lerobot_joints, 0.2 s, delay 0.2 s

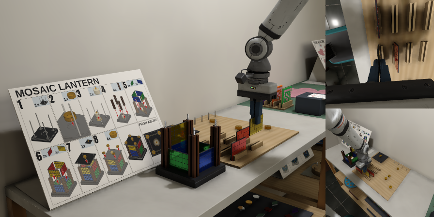R joints -6 24 122 0 34 104, 493 44 105, 0 0 -100, 99 -14 0, 3. Torso joints 544. Camera 119 1107 423, 55 -80 -24, -83 -56 -2
{"j1.pos": -5.9, "j2.pos": 23.8, "j3.pos": 122.2, "j4.pos": -0.2, "j5.pos": 33.7, "j6.pos": 104.4, "grip.pos": 3, "t1.pos": 543.6}

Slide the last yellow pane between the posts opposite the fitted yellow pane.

{"j1.pos": -17.0, "j2.pos": 17.5, "j3.pos": 119.1, "j4.pos": -0.1, "j5.pos": 43.4, "j6.pos": 115.5, "grip.pos": 0, "t1.pos": 543.6}
